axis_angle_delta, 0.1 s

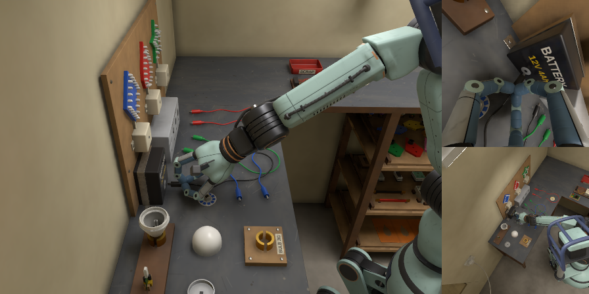R 482 389 877, 59 39 -70, 77 -53 35, 1, tips 0 -10 133, 5 3 130, -8 6 133. Base. Camera 11 797 1452, 52 -60 -60, -76 -65 0

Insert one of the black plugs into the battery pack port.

position: 0.3 0.3 0.0; rotation: 0.82 -0.54 -0.19 0.2; gripper: 0.0; thumb: 0.0 0.9 -0.6; index: -0.9 -0.5 -0.7; middle: 1.2 -0.9 -1.1
base: 0.0 0.0 0.0
